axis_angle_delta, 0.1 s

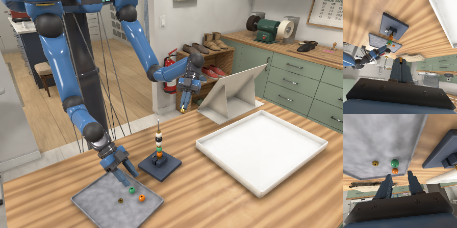R 663 -297 68, 66 15 -73, -22 98 0, 42. L 653 26 242, 27 -69 -67, 93 36 0, 5. Base. Camera 1186 -654 730, -57 64 -52, 75 67 0

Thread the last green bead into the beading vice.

right position: 0.3 -0.8 -0.5; rotation: -0.62 -0.51 -0.60 0.3
left position: 0.0 0.0 0.0; gripper: 0.0
base: 0.0 0.0 0.0
